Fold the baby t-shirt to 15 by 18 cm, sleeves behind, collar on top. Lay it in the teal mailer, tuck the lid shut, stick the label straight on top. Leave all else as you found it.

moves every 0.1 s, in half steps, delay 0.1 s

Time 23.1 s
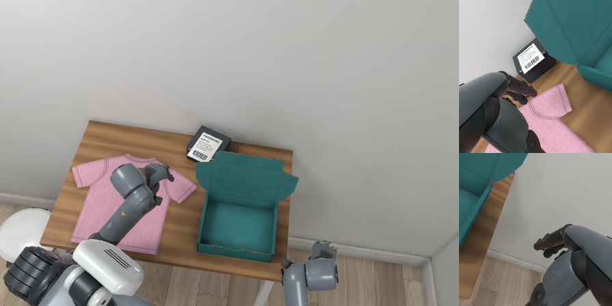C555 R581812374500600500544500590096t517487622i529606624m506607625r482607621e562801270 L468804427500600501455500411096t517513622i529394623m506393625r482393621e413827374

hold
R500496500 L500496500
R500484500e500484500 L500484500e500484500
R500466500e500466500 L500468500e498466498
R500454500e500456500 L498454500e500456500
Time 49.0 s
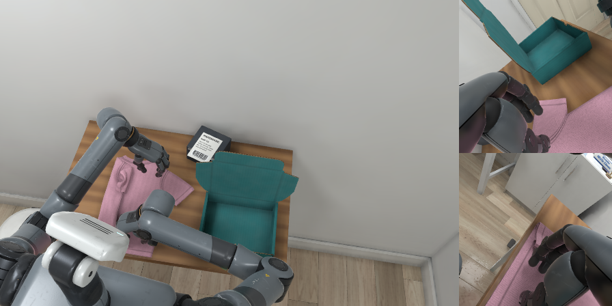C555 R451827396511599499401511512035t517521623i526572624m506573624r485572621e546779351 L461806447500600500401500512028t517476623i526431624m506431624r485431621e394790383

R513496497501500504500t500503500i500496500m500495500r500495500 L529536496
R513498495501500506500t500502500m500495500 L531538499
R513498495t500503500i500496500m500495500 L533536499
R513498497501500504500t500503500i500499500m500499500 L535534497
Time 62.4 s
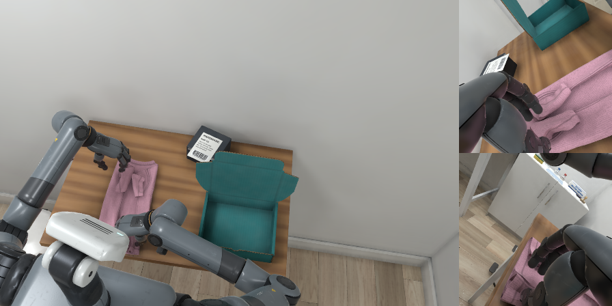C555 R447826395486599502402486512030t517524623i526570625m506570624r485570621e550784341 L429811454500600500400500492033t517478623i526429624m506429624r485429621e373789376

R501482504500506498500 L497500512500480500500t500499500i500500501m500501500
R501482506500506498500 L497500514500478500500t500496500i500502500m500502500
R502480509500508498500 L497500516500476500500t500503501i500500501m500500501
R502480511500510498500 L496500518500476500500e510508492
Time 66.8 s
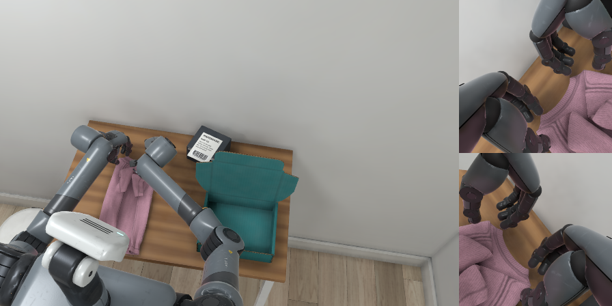C555 R459825468500600500474500596030t517524623i526570625m506570624r485570621e515775369 L431824473500600500451500413029t517476624i526430625m506430625r485430621e386797372

R500518500500508500500 L496514499500492500500
R500518498500506500500 L498516500500494500500
R500516500 L500516500500496500500
R498514500500504500500 L500514500502496500500
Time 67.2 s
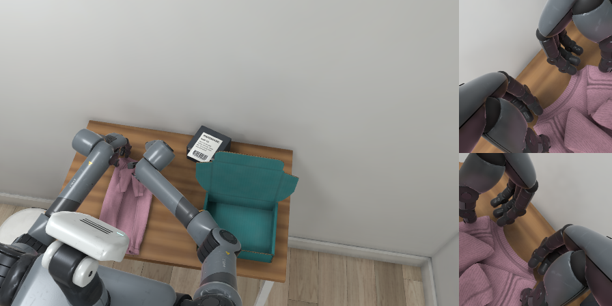C555 R459829468500600500479500598030t517524623i526570625m506570624r485570621e512777368 L431828473500600500456500410029t517476624i526430625m506430625r485430621e387798370

R500514500 L500514500
R500512500 L500512500500498500500
R500508500 L500510500
R500506500t500503500i500499500r500496500
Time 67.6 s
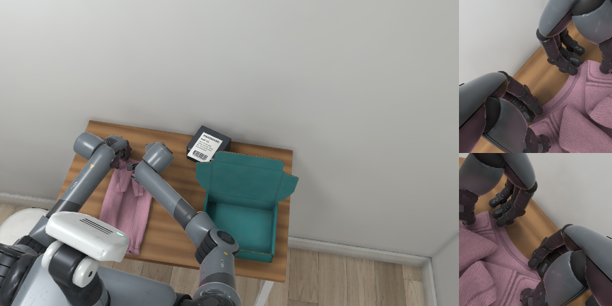C555 R458831468500600500481500598030t517524623i526570625m506570624r485570621e511777368 L431831473500600500458500409029t517476624i526430625m506430625r485430621e387798370

Rt500506499i500497500m500499500r500495500
hold
Rm500498500r500497500 Lt500501500
Rt500502500
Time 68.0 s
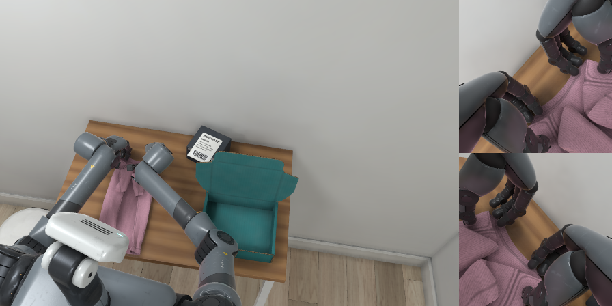C555 R458832468500600500481500598024t517528623i525567625m506569624r486565621e511777368 L431831473500600500458500409029t517476624i526430625m506430625r485430621e387798370

R502504500t501507499i500496499m500497500r500498500 Lt500495500i500505500m500505500r500505500
Rt502516496i499491498m500495499 L498504498t501491498i499507498m500503499r501507500
R502504500t502522493i499487496m500493498 Lt502481495i499512497m500506498
R500502500t502517494r500498500 Lt503476492i499514495m500507497r500505500
Rt500506498i500495499m500496499r500497500 Lt502484495i499509497m500505498
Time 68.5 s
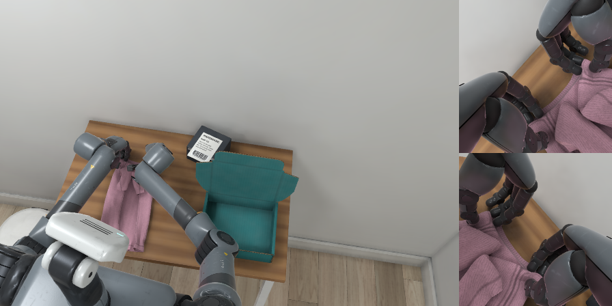C555 R459832468500600500481500598005t518541620i525559623m506564623r486563621e511777368 L431831473500600500458500409015t517467622i525438624m506434624r486436621e387798369

Rt500500501i500498500m500499500r500497500 L500500500t500494498i500504499r500503500
Rt500497502i500499501m500500501r500497500 Lt500499500i500502500m500501500
Rt500503499i500496499m500498500r500497500 Lt500493498i500506499m500503500r500502500
R500500498t501509497i499493498m500495499 L500500500t501488495i499509497m500505499r500502500
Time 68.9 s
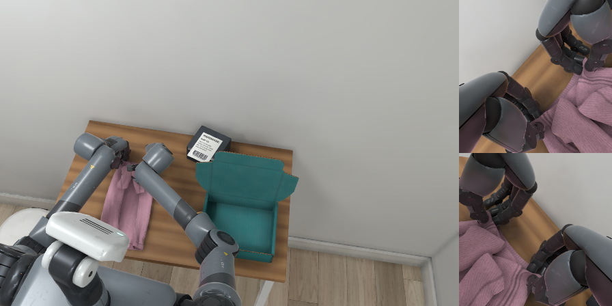C555 R458832468500600500481500598002t518542620i525558623m506562623r486559621e511777368 L431831473500600500458500409001t518458620i525442623m506438623r486440621e387798369

Rr500498500 Li499509497m500505499r500503500
Rt501507498 Lt501489496
Rt501506498i500494498m500498500r500498500 Lt501492498i499508498r500502500
R500502500t500504499i500495499 Lt501493498i499507498m500502500r500502500
